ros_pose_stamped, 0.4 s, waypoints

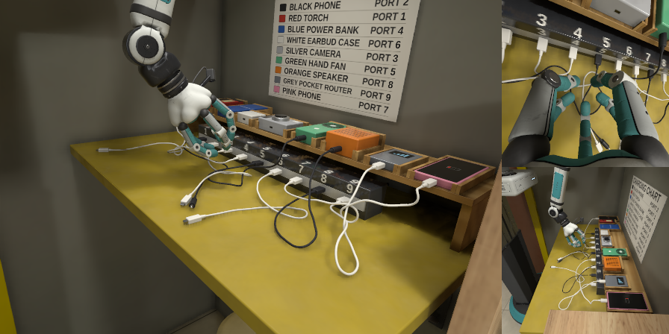R 467 -61 82, 59 -18 -79, -57 -79 -24, 38, tips 0 -27 146, 26 -8 146, 16 22 146, -16 22 146, -26 -8 146. Base. Camera 27 -681 300, 62 71 -34, 77 -64 5
pose: {position: {x: 0.4671, y: -0.0613, z: 0.0823}, orientation: {x: -0.887, y: 0.327, z: -0.325, w: 0.016}}
gripper: {position: 0.0382}
thumb: {thumb_x: 0.0000, thumb_y: -0.0272, thumb_z: 0.1464}
index: {index_x: 0.0256, index_y: -0.0082, index_z: 0.1461}
middle: {middle_x: 0.0158, middle_y: 0.0220, middle_z: 0.1463}
ring: {ring_x: -0.0160, ring_y: 0.0218, ring_z: 0.1461}
little: {little_x: -0.0257, little_y: -0.0084, little_z: 0.1461}
base: {forward: 0.0000, left: 0.0000, turn_left: 0.000}

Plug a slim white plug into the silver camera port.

pose: {position: {x: 0.4460, y: -0.0761, z: 0.0839}, orientation: {x: -0.834, y: 0.449, z: -0.320, w: -0.012}}
gripper: {position: 0.0417}
thumb: {thumb_x: 0.0000, thumb_y: -0.0285, thumb_z: 0.1464}
index: {index_x: 0.0276, index_y: -0.0092, index_z: 0.1461}
middle: {middle_x: 0.0168, middle_y: 0.0240, middle_z: 0.1463}
ring: {ring_x: -0.0167, ring_y: 0.0234, ring_z: 0.1461}
little: {little_x: -0.0277, little_y: -0.0094, little_z: 0.1461}
